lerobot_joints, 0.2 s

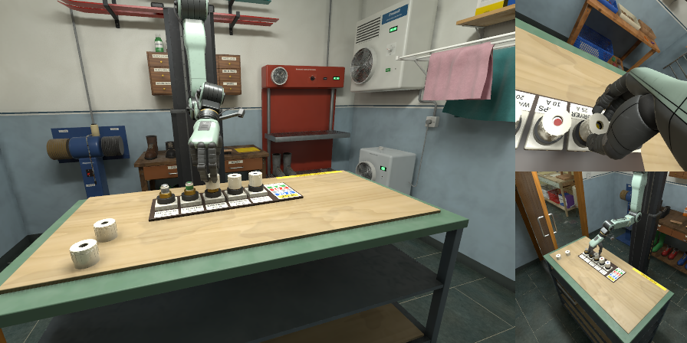R joints -1 -6 110 -15 -70 25, 535 -27 98, 0 0 -100, 92 -40 0, 33, tips 19 29 149, 31 80 150, 8 81 150, -13 51 67. Torso joints 835. Base. Camera 1236 -121 300, -91 31 -27, 32 95 -2
{"j1.pos": -0.7, "j2.pos": -6.1, "j3.pos": 110.3, "j4.pos": -15.2, "j5.pos": -70.2, "j6.pos": 25.2, "grip.pos": 28, "thumb_x.pos": 19.5, "thumb_y.pos": 28.9, "thumb_z.pos": 148.7, "index_x.pos": 31.2, "index_y.pos": 80.0, "index_z.pos": 150.4, "middle_x.pos": 7.7, "middle_y.pos": 81.2, "middle_z.pos": 150.0, "ring_x.pos": -13.4, "ring_y.pos": 50.7, "ring_z.pos": 67.3, "t1.pos": 835.1, "forward.pos": 0.0, "left.pos": 0.0, "turn_left.pos": 0.0}

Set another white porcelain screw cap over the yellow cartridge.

{"j1.pos": -5.6, "j2.pos": -4.2, "j3.pos": 108.2, "j4.pos": -25.5, "j5.pos": -76.8, "j6.pos": 44.1, "grip.pos": 15, "thumb_x.pos": 20.9, "thumb_y.pos": 47.2, "thumb_z.pos": 144.7, "index_x.pos": 29.2, "index_y.pos": 71.0, "index_z.pos": 147.4, "middle_x.pos": 7.6, "middle_y.pos": 72.6, "middle_z.pos": 147.5, "ring_x.pos": -13.4, "ring_y.pos": 51.7, "ring_z.pos": 67.3, "t1.pos": 835.0, "forward.pos": -0.1, "left.pos": 0.0, "turn_left.pos": 0.0}
